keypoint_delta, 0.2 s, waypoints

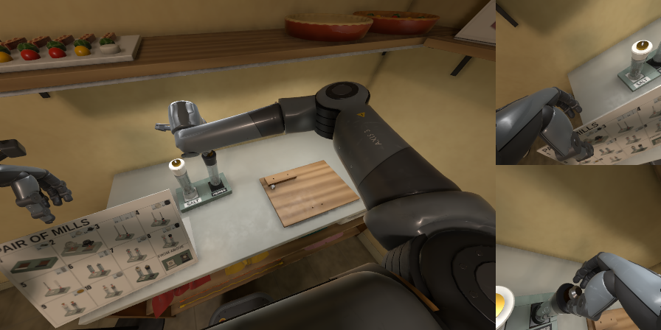R -155 418 478, 0 100 1, 20 -1 98, 31, tips 16 23 124, 26 71 125, 6 70 125, -13 42 61. L -448 347 190, 18 94 -30, 50 -35 -79, 59, tips 17 -9 124, 27 -85 125, 6 -85 125, -16 -85 121. Base. Head -16 47. Camera 684, 0 73 68, 100 0 0

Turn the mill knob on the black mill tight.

R501500500522501497478501505t500499500i500500499m500501500r500499504 L500500500503498496498501503t500500500i500500500m500500500r500500500 B500500500
